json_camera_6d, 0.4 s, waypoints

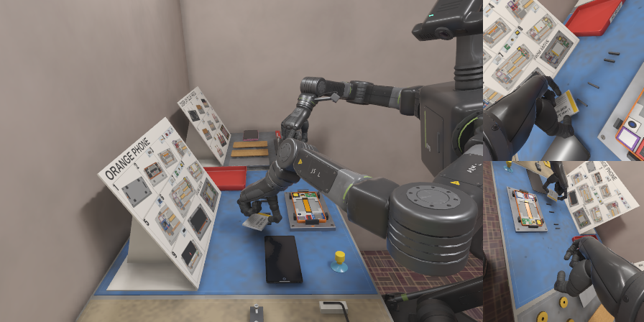R 195 -47 1079, 5 93 37, -74 28 -61, 15, tips 17 26 107, 17 68 108, 6 44 74, -10 40 66, -21 39 59. L 47 152 796, 4 93 36, 87 14 -47, 31, tips 16 -15 109, 16 -78 108, 7 -45 65, -10 -43 57, -22 -41 52. Base. Camera 470, -5 -93 -37
{"right": {"position": [0.195, -0.047, 1.079], "rotation": [0.673, 0.241, -0.700, -0.738, 0.282, -0.613], "gripper": 0.015, "thumb": [0.017, 0.026, 0.107], "index": [0.017, 0.068, 0.108], "middle": [0.006, 0.044, 0.074], "ring": [-0.010, 0.040, 0.066], "little": [-0.021, 0.039, 0.059]}, "left": {"position": [0.047, 0.152, 0.796], "rotation": [0.492, -0.336, 0.803, 0.870, 0.143, -0.473], "gripper": 0.031, "thumb": [0.016, -0.015, 0.109], "index": [0.016, -0.078, 0.108], "middle": [0.007, -0.045, 0.065], "ring": [-0.010, -0.043, 0.057], "little": [-0.022, -0.041, 0.052]}, "base": [0.000, 0.000, 0.000]}

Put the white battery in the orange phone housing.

{"right": {"position": [0.195, -0.047, 1.079], "rotation": [0.679, 0.234, -0.696, -0.732, 0.283, -0.619], "gripper": 0.014, "thumb": [0.017, 0.026, 0.106], "index": [0.017, 0.068, 0.108], "middle": [0.006, 0.044, 0.074], "ring": [-0.010, 0.041, 0.066], "little": [-0.021, 0.039, 0.059]}, "left": {"position": [0.069, 0.142, 0.806], "rotation": [0.818, -0.243, 0.522, 0.574, 0.282, -0.769], "gripper": 0.016, "thumb": [0.016, -0.023, 0.107], "index": [0.017, -0.070, 0.106], "middle": [0.007, -0.045, 0.064], "ring": [-0.010, -0.043, 0.056], "little": [-0.022, -0.041, 0.052]}, "base": [0.000, -0.001, 0.000]}
